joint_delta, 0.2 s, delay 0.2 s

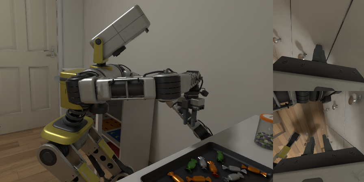R joints 99 7 -94 80 95 -91 22, 464 18 823, 6 -5 -100, 76 -64 8, 28. L joints 74 9 -125 40 56 12 139, 687 32 632, 67 -57 -47, 36 -30 88, 0. Torso joints 231. Base. Camera 342 -814 1142, -15 96 -23, 98 18 7

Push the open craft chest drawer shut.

R500500500501500500501500 L500502504503500498497500 B500500500
